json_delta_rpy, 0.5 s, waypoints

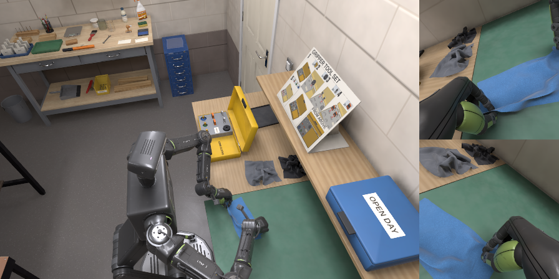R 470 -105 51, -20 17 -96, 93 34 -14, 0, tips 14 40 124, 17 51 125, 6 44 68, -10 41 61, -21 40 55. L 369 61 20, 9 -21 -97, -94 -33 -1, 0, tips 16 -39 124, 16 -54 124, 7 -44 66, -10 -42 59, -21 -41 53. Base. Camera 207 -699 1397, 8 68 -73, 98 -18 -6

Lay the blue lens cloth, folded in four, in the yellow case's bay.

{"right": {"position": {"x": 0.0, "y": 0.0, "z": -0.1}, "grip": 0.01, "thumb": {"thumb_x": 1.0, "thumb_y": 4.3, "thumb_z": -1.3}, "index": {"index_x": 0.6, "index_y": -1.6, "index_z": -0.2}, "middle": {"middle_x": 0.0, "middle_y": 0.0, "middle_z": 1.5}, "ring": {"ring_x": -0.1, "ring_y": 0.2, "ring_z": 0.4}, "little": {"little_x": 0.0, "little_y": 0.0, "little_z": 1.0}}, "left": {"position": {"x": -2.0, "y": -1.0, "z": 0.1}, "grip": 0.09, "thumb": {"thumb_x": -0.5, "thumb_y": 9.8, "thumb_z": 0.8}, "index": {"index_x": -1.2, "index_y": -9.8, "index_z": 1.0}, "middle": {"middle_x": -0.7, "middle_y": 0.6, "middle_z": 7.1}, "ring": {"ring_x": 0.1, "ring_y": 3.2, "ring_z": 6.3}, "little": {"little_x": 0.5, "little_y": 1.3, "little_z": 5.7}}}
